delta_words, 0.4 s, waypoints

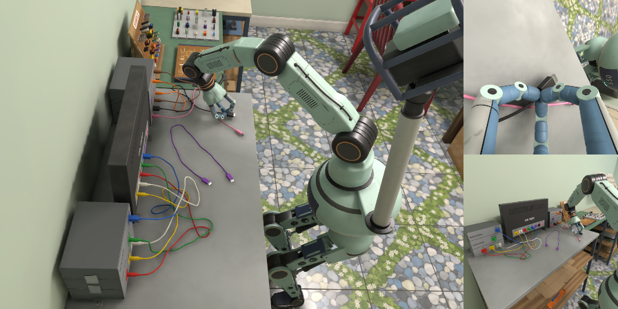R 81 1100 1251, 53 85 -3, 38 -27 -88, 2, tips 0 -10 132, 6 4 131, -8 6 132. Base. Camera 1123, 7 73 68, 100 -9 0

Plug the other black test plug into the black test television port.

R left 1 up 40 tipaway 2 cw 1 close 2t500504498i499499499m504497497 B500500500
